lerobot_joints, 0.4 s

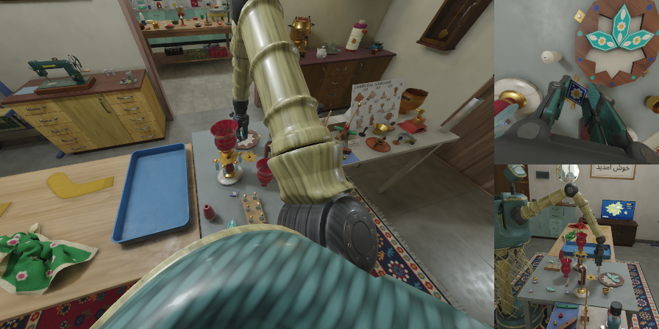R joints 127 27 -22 92 4 -31 -24, 674 -635 145, -1 0 -100, -23 -97 0, 32. Torso joints 832. Base. Head -48 49. Camera 103 -59 817, 44 -48 -76, -74 -67 0
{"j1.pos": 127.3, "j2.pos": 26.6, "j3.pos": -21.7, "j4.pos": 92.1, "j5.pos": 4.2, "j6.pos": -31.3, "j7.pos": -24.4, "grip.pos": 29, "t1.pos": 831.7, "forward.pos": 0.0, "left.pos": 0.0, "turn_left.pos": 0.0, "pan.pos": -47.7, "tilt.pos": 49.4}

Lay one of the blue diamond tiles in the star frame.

{"j1.pos": 116.0, "j2.pos": 29.7, "j3.pos": -15.0, "j4.pos": 74.1, "j5.pos": 1.7, "j6.pos": -38.3, "j7.pos": -32.5, "grip.pos": 20, "t1.pos": 831.2, "forward.pos": 0.1, "left.pos": -0.1, "turn_left.pos": 0.0, "pan.pos": -47.6, "tilt.pos": 49.4}
